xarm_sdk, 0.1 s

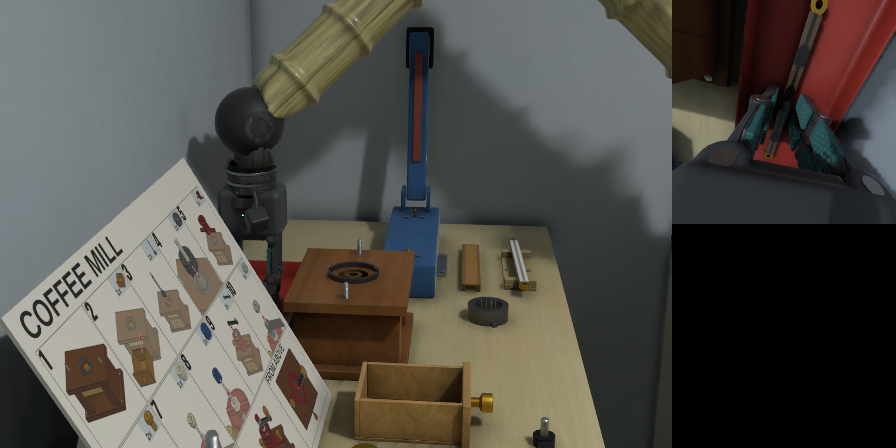R 795 -41 24, 0 0 -100, 100 -2 0, 26. Camera 537 1150 504, 12 -95 -30, -99 -12 -1
arm.set_servo_cartesian([794.6, -40.9, 24.0, -180.0, -0.2, 89.0])
arm.set_gripper_position(201)

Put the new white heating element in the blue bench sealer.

arm.set_servo_cartesian([794.8, -41.1, 32.7, -180.0, -0.2, 89.0])
